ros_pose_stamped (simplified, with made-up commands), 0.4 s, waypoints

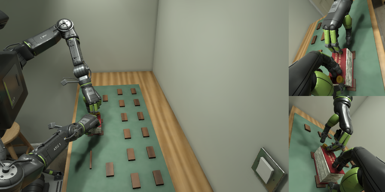R 412 -64 883, 23 40 -89, 44 77 46, 34, tips 15 22 124, 24 71 125, 7 71 125, -10 40 66, -21 39 59. L 409 44 901, -1 0 -100, -49 87 0, 22, tips 15 -28 124, 23 -65 125, 6 -65 125, -10 -40 66, -21 -39 59. Base. Camera 481 -882 1587, 19 82 -53, 98 -19 6
right_pose: {position: {x: 0.4125, y: -0.0643, z: 0.8830}, orientation: {x: 0.247, y: 0.939, z: 0.230, w: 0.062}}
right_gripper: {position: 0.0337}
right_thumb: {thumb_x: 0.0147, thumb_y: 0.0225, thumb_z: 0.1241}
right_index: {index_x: 0.0240, index_y: 0.0712, index_z: 0.1253}
right_middle: {middle_x: 0.0066, middle_y: 0.0713, middle_z: 0.1255}
right_ring: {ring_x: -0.0098, ring_y: 0.0404, ring_z: 0.0660}
right_little: {little_x: -0.0214, little_y: 0.0393, little_z: 0.0593}
left_pose: {position: {x: 0.4090, y: 0.0442, z: 0.9009}, orientation: {x: 0.252, y: -0.968, z: -0.002, w: 0.002}}
left_gripper: {position: 0.0219}
left_thumb: {thumb_x: 0.0152, thumb_y: -0.0285, thumb_z: 0.1241}
left_index: {index_x: 0.0233, index_y: -0.0652, index_z: 0.1248}
left_middle: {middle_x: 0.0062, middle_y: -0.0654, middle_z: 0.1248}
left_ring: {ring_x: -0.0102, ring_y: -0.0402, ring_z: 0.0659}
left_little: {little_x: -0.0212, little_y: -0.0394, little_z: 0.0593}
base: {forward: 0.0000, left: 0.0000, turn_left: 0.000}

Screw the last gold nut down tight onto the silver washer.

right_pose: {position: {x: 0.4119, y: -0.0644, z: 0.8788}, orientation: {x: 0.255, y: 0.939, z: 0.224, w: 0.056}}
right_gripper: {position: 0.0319}
right_thumb: {thumb_x: 0.0149, thumb_y: 0.0223, thumb_z: 0.1241}
right_middle: {middle_x: 0.0065, middle_y: 0.0685, middle_z: 0.1255}
right_ring: {ring_x: -0.0098, ring_y: 0.0404, ring_z: 0.0661}
right_little: {little_x: -0.0208, little_y: 0.0386, little_z: 0.0594}
left_pose: {position: {x: 0.4113, y: 0.0458, z: 0.8969}, orientation: {x: 0.407, y: -0.914, z: -0.001, w: 0.002}}
left_gripper: {position: 0.0208}
left_thumb: {thumb_x: 0.0151, thumb_y: -0.0286, thumb_z: 0.1241}
left_index: {index_x: 0.0235, index_y: -0.0645, index_z: 0.1248}
left_middle: {middle_x: 0.0062, middle_y: -0.0652, middle_z: 0.1247}
left_ring: {ring_x: -0.0103, ring_y: -0.0401, ring_z: 0.0658}
left_little: {little_x: -0.0208, little_y: -0.0394, little_z: 0.0593}
base: {forward: 0.0000, left: -0.0001, turn_left: 0.000}
